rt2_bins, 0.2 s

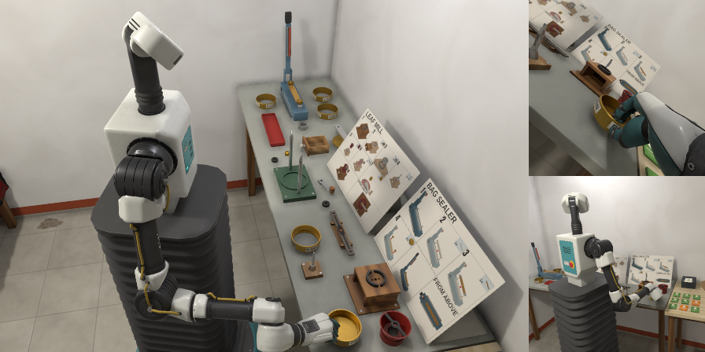R 486 -225 37, 40 23 -89, 77 44 46, 1, tips 15 40 124, 23 55 125, 7 56 125, -10 40 63, -21 39 57. Base. Camera 393 -932 1215, -10 76 -65, 99 12 0

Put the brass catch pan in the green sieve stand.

0 124 128 153 128 128 128 254 128 128 128 128 127 129 128 127 127 128 128 127 128 129 127 128 128 128
